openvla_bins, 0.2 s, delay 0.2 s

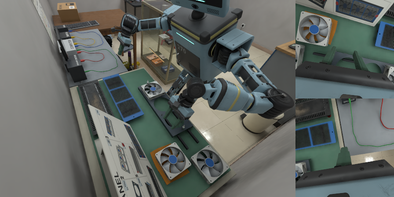R -198 -321 950, -41 75 52, -51 -66 55, 0. L 106 112 649, -42 75 51, -50 -66 56, 54. Base. Camera 1515, 5 -66 -75

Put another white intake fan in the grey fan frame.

128 128 128 128 128 128 1 137 156 106 128 125 125 126 128 128 128
